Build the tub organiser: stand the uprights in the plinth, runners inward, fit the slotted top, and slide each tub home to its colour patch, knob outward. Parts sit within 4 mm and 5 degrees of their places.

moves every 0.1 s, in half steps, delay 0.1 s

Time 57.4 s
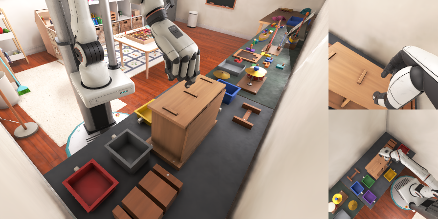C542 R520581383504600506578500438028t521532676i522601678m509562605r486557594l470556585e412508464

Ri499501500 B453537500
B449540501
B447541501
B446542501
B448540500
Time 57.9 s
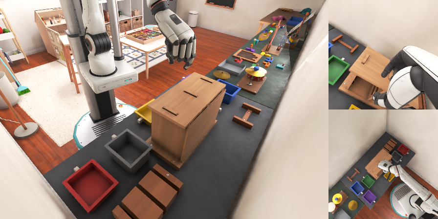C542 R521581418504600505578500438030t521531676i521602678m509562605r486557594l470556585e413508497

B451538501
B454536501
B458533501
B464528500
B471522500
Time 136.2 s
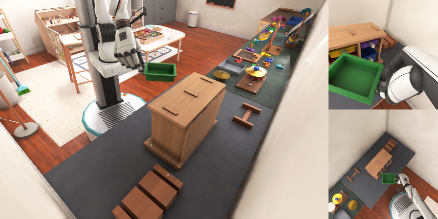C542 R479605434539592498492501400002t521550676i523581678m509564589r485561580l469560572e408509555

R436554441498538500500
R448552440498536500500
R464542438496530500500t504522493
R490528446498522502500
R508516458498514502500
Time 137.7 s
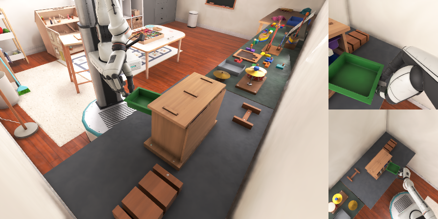C542 R469622409535592483455501411002t521550676i523581678m509564589r485561580l469560572e419509531

R508496490500510500500
R500496498498518500500
R500498502498522498500
R504500502500520498500
R514498503500518500500
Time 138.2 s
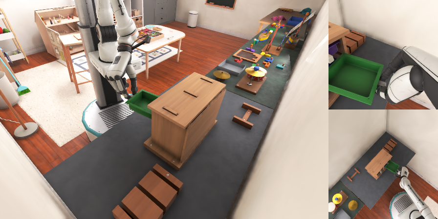C542 R472621406533592479445501417001t521550676i523581678m509564589r485561580l469560572e422510528

R524498505500516500500
R530498503500512500500
R530500499
R528502493500498500500
R524502491t506522493
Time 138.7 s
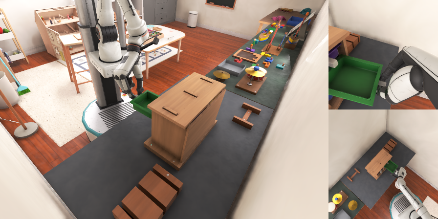C542 R478622407530592475435501424001t520550676i523581678m509564589r485561580l469560572e426511524

R514502495500496500500
hold
hold
hold
R516500489500498498500t504517494i503483494
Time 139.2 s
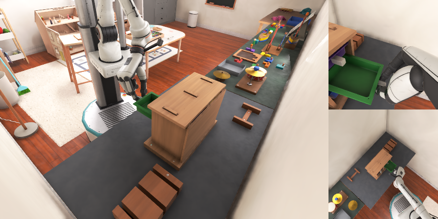C542 R482622405530592476437501423002t521550676i523581678m509564589r485561580l469560572e428512522

R533502475t504514496i502486496r500501499
R543502468t504512496i502489496
R545500466t503510497i501490496
R545500466t503509498i501491497
R545500466t503509498i501492498
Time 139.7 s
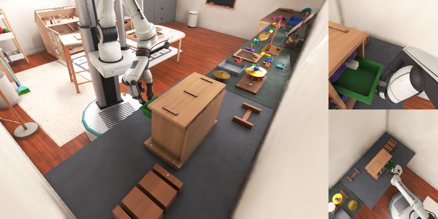C542 R490623399531592477437501422002t522549676i523581678m509564589r486561579l469560572e434515516

R543498466t503508498i501493498
R539496470498502498500
R533496473
R529496477i501493498
R523498481m500500501r500500501l501499501
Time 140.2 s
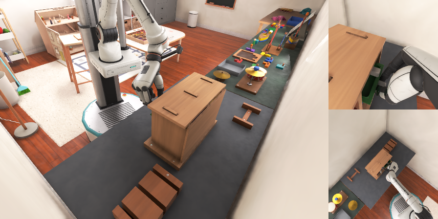C542 R502623390531592476437501423003t522549677i523581678m509564589r486561579l469560572e441521508

R517498487t502507498i501494498r500499501
R508498494
hold
hold
R498496500500500500500t502505499i501495499
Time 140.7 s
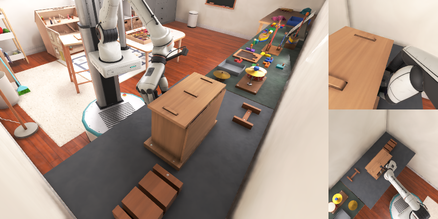C542 R506623387531592476437501423003t522549677i523582678m510564590r486560581l469559573e444523505

R498494500t500502500i500498500
Rt500499500i500501500
R498496502t500499500
R498496502t501498499i500502499
R498494502t500498500i499503500
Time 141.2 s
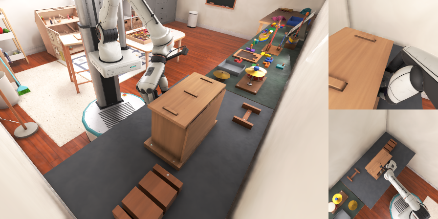C542 R506623387531592476437501423005t522547677i523583679m510564590r486560581l469559573e444523505

R492492506t500495500i499507500m500499502r500499502l500499502
R483488513t500490500i499511500m500497505r500498506l500498505
R471478529t499488500i499513500m500499504r500499505
R464470545498500498500t499492500m499500510r500496505l502497505
R479464563496500496500m499500508r500497505l502498504
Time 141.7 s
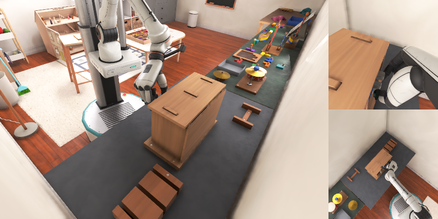C542 R503620390531592476437501423020t522537677i522595678m510562594r486559586l469557577e441521508

R505464576494500496500m500500507r500498504l501498504
R535466585488500494500m500500503r500500503
R554472590484500489500m500500503r500501502l500500502
R560476587485498487500r500501502
R559480572485496485500r500501502l500501501
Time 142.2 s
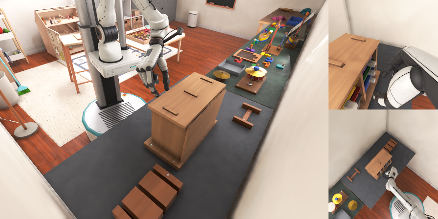C542 R507611410537587467437498423026t521533677i521600678m509561604r486556592l470554583e434513524

R550482546491496484500l500501501
R537486520499496484500
R522492505502496490500
hold
hold
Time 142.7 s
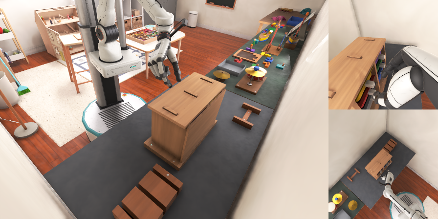C542 R519607420548579462439500421026t521533677i521600678m509561605r486557593l470555584e432511529

hold
hold
R498498500
hold
R496498498
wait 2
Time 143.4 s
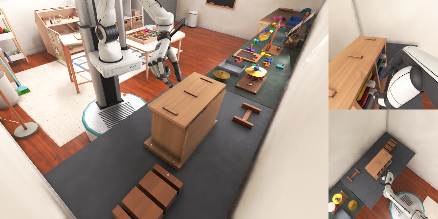C542 R519607420548579463439500421026t521533677i521600678m509561605r486557593l470555584e432511529

hold
R506504494
R516508489
R521510485
R521506485
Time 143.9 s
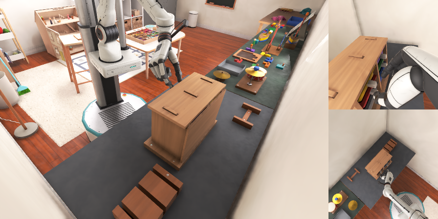C542 R521608419548579463439500421026t521533677i521600678m509561605r486557593l470555584e434512528

R517506485
R515506487
R508504492
hold
hold
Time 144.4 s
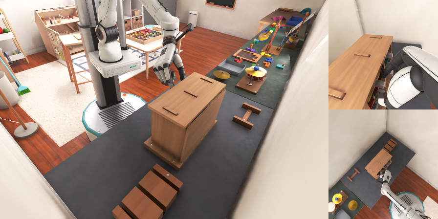C542 R526610415548579463439500421026t521533677i521600678m509561605r486557593l470555584e439514524

Rt500503500i500496500
Rt500509500i500490500
Rt500512500i500486500
Rt500511500i501486500
Rt500511500i501492499
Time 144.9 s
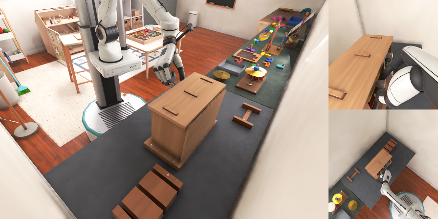C542 R526610415548579463439500421010t521543677i522588679m509561605r486557593l470555584e439514524

Rt500503500
Rt501503498i501493498m500500499r500500499l501500499
Rt501506497i502489497m500500496r500500496l501501497
Rt501509497i502488497m500499495l501501496
Rt501510497m500500495r500500496l501501496
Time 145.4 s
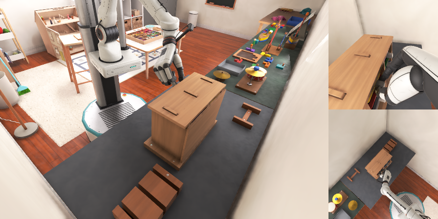C542 R526610415548579463439500421002t522548676i523581678m509562604r486557592l470556583e439514524

Rm500500495r500500496l501501496
Rm500500496r500500496
Rm500500496r499501496l500501497
Rm500500496r499501496l500501497
Rm500500496r500501496l500501497
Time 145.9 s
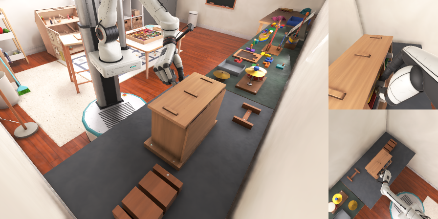C542 R526610415548579463439500421002t522548676i523580678m509562596r486557585l470557577e439514524

Rm500500496r500501497l500501497
R498496502
Rm500501497r499502498l500501498
hold
Rm500502498r499502499
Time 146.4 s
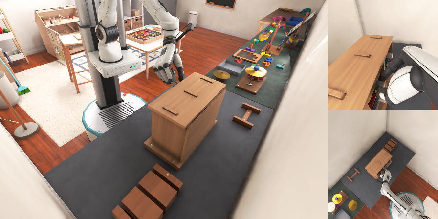C542 R526610415548579463439500421002t522548676i523580678m509562591r486559581l469559573e439514524

hold
hold
R500498500
R502498498
hold
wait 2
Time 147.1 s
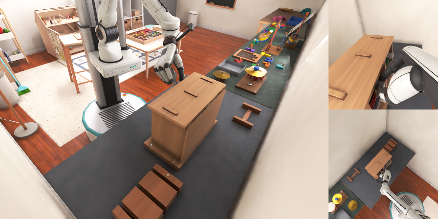C542 R526610415548579463439500421003t522548676i523580678m509564589r485560580l469560572e439515524

R496496502t500505499i500495499
Rt499500500i500499500
R498494502t500499500i500501500
Rt500499500i500502500
R498494500t500498500
R496494502t501497500i500502500
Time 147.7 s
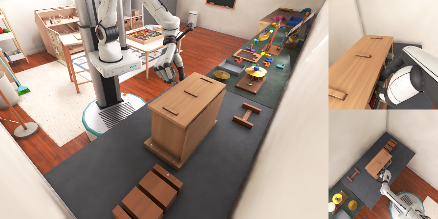C542 R526609415548579463439500421006t521546676i523582679m509564589r485560580l469560572e439514524

R490494506t500491500i499511499m500498506r500500504l501498504
R483492513t500487500i499516499m500499506r500498505l500498504
R469482523t500483500i499519500m499499511r501496506l501497508
R455470534t500487500i499514500m499500506r500498507l500499505
R444462542t500494500m500501505r500499506l500500504
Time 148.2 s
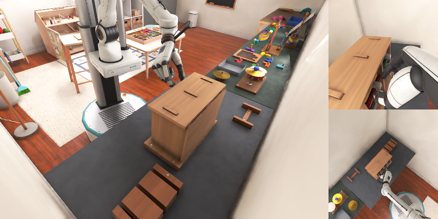C542 R523607417549579463439500421028t522532676i522599678m509563596r486558585l469557577e435513527

R444460544m500500503r500501505l501500502
R446462542m500499505r500500503l501500502
R455468534r500500503l501500502
R473482519l500500502
Rm500500501r500500501l500499502
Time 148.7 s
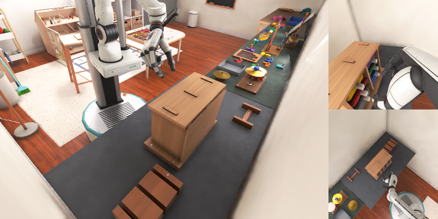C542 R509597428549579462439500421038t522526676i521607678m509562605r486557593l469556583e420508539

Rl501499501
hold
R498498502
hold
hold
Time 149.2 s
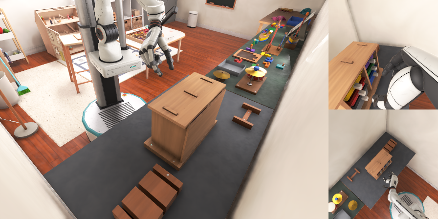C542 R508597429549579463439500421038t522526676i521607678m509562605r486557594l470556584e419508540

hold
hold
hold
hold
hold
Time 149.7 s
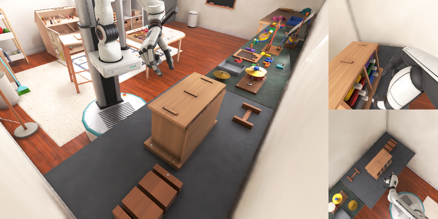C542 R508597429548579463439500421038t522526676i521607678m509562605r486557594l470556584e419508540

hold
hold
hold
hold
hold
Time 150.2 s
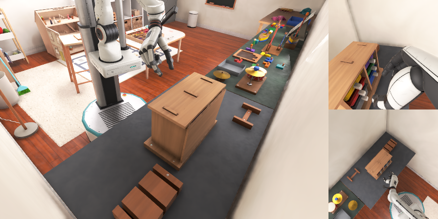C542 R508597429548579463439500421038t522526676i521607678m509562605r486557594l470556584e419508540

done
